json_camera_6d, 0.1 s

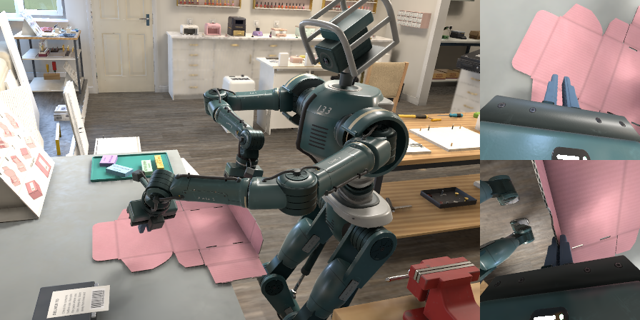R -10 130 1317, -23 92 32, -93 -10 -37, 3. L -249 177 1088, -35 57 75, 86 -12 50, 10. Base. Camera 688, 5 -92 -39
{"right": {"position": [-0.010, 0.130, 1.317], "rotation": [0.306, 0.381, -0.873, -0.925, -0.098, -0.367], "gripper": 0.003}, "left": {"position": [-0.249, 0.177, 1.088], "rotation": [-0.370, -0.816, 0.444, 0.860, -0.120, 0.496], "gripper": 0.010}, "base": [0.000, 0.000, 0.000]}

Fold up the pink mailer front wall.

{"right": {"position": [0.013, 0.125, 1.332], "rotation": [0.282, 0.380, -0.881, -0.957, 0.051, -0.285], "gripper": 0.001}, "left": {"position": [-0.260, 0.184, 1.083], "rotation": [-0.208, -0.854, 0.478, 0.929, -0.020, 0.369], "gripper": 0.010}, "base": [0.000, 0.000, 0.000]}
